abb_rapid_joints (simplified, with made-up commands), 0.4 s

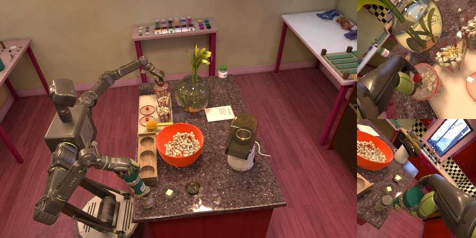R joints 126 85 -83 115 94 -81 18, 405 -365 1250, 21 0 -98, 95 25 21, 56, tips 15 10 124, 24 82 126, 6 82 125, -10 43 56, -22 41 51. L joints 61 78 -43 62 94 -70 -31, 480 612 1056, 2 1 -100, -99 16 -2, 8, tips 15 -30 123, 15 -62 125, 7 -45 63, -10 -43 56, -22 -42 51. Torso joints 451. Base. Camera 699 -1150 2267, -5 75 -66, 100 0 -7
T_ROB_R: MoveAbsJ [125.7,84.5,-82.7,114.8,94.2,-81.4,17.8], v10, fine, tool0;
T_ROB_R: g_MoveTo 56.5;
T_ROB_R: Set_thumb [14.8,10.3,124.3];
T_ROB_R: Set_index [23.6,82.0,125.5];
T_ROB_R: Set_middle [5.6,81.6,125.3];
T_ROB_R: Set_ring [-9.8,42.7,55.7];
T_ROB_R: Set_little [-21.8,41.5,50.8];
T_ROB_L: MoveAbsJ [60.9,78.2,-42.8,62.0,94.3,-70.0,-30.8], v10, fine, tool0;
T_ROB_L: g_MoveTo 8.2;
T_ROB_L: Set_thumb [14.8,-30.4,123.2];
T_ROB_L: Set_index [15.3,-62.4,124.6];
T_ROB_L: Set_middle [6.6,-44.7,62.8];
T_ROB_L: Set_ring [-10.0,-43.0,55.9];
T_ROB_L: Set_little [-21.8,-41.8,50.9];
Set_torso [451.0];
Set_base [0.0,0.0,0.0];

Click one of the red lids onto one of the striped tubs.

T_ROB_R: MoveAbsJ [125.7,84.1,-82.7,114.7,94.1,-81.5,18.1], v10, fine, tool0;
T_ROB_R: g_MoveTo 41.4;
T_ROB_R: Set_thumb [16.9,43.4,117.3];
T_ROB_R: Set_index [22.0,66.0,123.5];
T_ROB_R: Set_middle [5.7,64.1,120.9];
T_ROB_R: Set_ring [-10.7,42.5,55.8];
T_ROB_R: Set_little [-21.4,41.3,51.1];
T_ROB_L: MoveAbsJ [58.9,77.9,-43.5,61.5,95.1,-68.6,-31.7], v30, fine, tool0;
T_ROB_L: g_MoveTo 0.0;
T_ROB_L: Set_thumb [17.8,-56.9,113.7];
T_ROB_L: Set_index [20.3,-35.9,114.1];
T_ROB_L: Set_middle [6.6,-44.1,63.5];
T_ROB_L: Set_ring [-10.4,-42.6,55.8];
T_ROB_L: Set_little [-21.3,-41.1,51.1];
